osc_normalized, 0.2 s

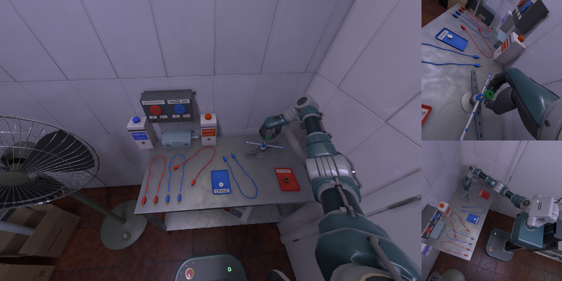R 626 -348 137, 0 0 -100, 26 96 0, 19, tips 15 30 124, 23 64 125, 6 63 125, -10 43 56, -22 42 51. Base. Camera 133 -10 678, 67 -5 -74, -8 -100 0

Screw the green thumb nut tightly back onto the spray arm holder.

[-0.014, -0.005, -0.083, 0.000, 0.000, 0.000, 0.92, 0.000, 0.000, 0.000, 0.000, 0.000, 0.000, 0.000, 0.000, 0.000, 0.000, 0.000, 0.000, 0.000, 0.000, 0.000, 0.000, 0.000, 0.000]
